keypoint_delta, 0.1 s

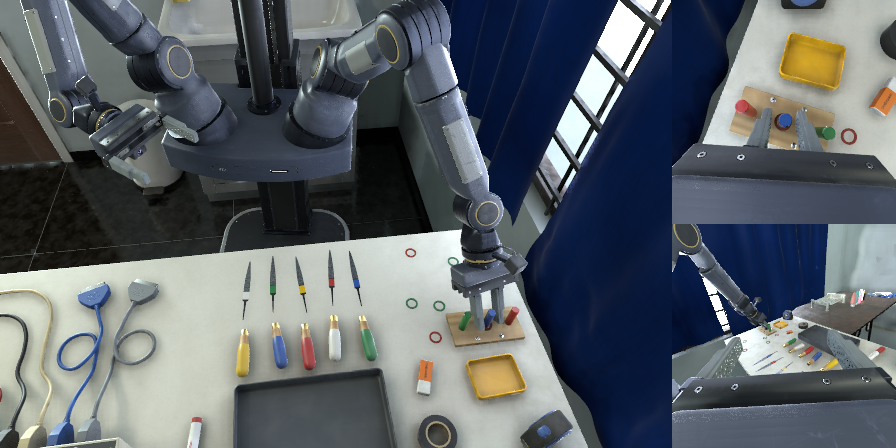R -290 536 603, 86 7 -51, -51 2 -86, 110. L 291 783 420, 19 83 -52, -94 0 -34, 30. Camera 1616, 0 77 64, 100 0 0

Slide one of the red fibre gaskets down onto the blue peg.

R500500500499500501499500501 L496474514500499499500499499
